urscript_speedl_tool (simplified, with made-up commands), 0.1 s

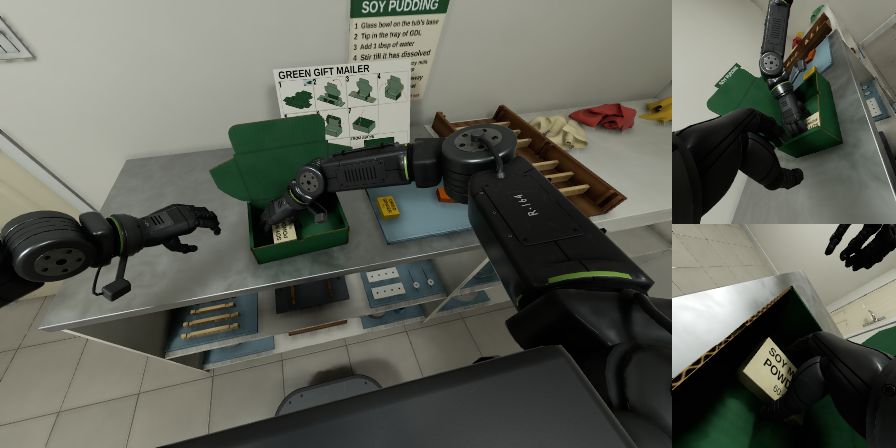R -140 514 382, -5 99 16, -96 0 -27, 70, tips 12 -2 104, 18 80 105, 3 81 105, -11 81 102, -23 79 90. L -264 395 270, 7 95 31, -72 27 -64, 40, tips 13 -13 104, 18 -65 105, 3 -65 105, -10 -66 102, -23 -67 92. Base. Head -12 52. Camera 533, 0 79 61, 100 0 0

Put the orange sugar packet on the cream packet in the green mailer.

right: speedl(in_tool([0.003, -0.008, -0.003, 0.00, 0.00, 0.00]), a=5)
right: rq_move(32)
right: set_thumb([0.000, 0.000, 0.000])
right: set_index([0.000, 0.000, 0.000])
right: set_middle([0.000, 0.000, 0.000])
right: set_ring([0.000, 0.000, 0.000])
right: set_little([0.000, 0.000, 0.000])
left: speedl(in_tool([0.000, 0.000, 0.000, 0.00, 0.00, 0.00]), a=5)
left: rq_move(128)
left: set_thumb([0.000, 0.000, 0.000])
left: set_index([0.000, 0.000, 0.000])
left: set_middle([0.000, 0.000, 0.000])
left: set_ring([0.000, 0.000, 0.000])
left: set_little([0.000, 0.000, 0.000])
set_base([0.000, 0.000, 0.00])
set_head([0.00, 0.00])
